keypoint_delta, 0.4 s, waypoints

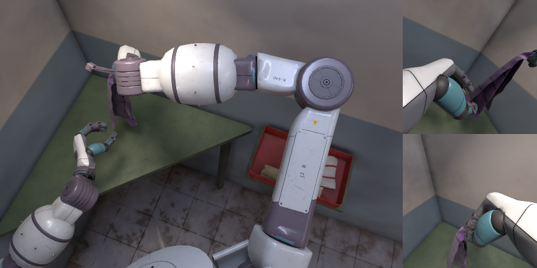R -260 890 624, -42 90 9, 20 0 98, 0, tips 21 46 154, 31 63 155, 7 65 157. L -325 1064 514, 54 43 72, 78 6 -62, 28, tips 22 -34 153, 30 -82 154, 6 -83 155. Base. Camera 1286, 0 90 43, 100 0 0

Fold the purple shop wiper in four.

R491503499503501517510501515t504531488i498480491m500486493 L523515498485480528469481520t500500500 B500500500
